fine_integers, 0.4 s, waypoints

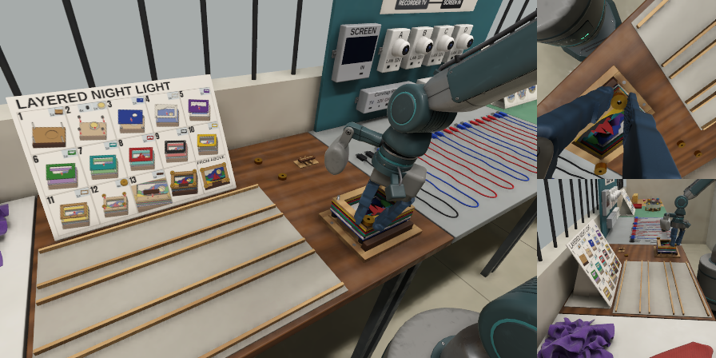R 333 85 83, 8 10 -99, 64 76 13, 22. Base. Camera -65 399 503, 78 -21 -59, -22 -97 5
33275,8538,8349,10561,29062,1962,2216,0,0,0

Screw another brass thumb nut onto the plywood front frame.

33640,7723,8245,21665,21269,1318,0,-17,-10,1
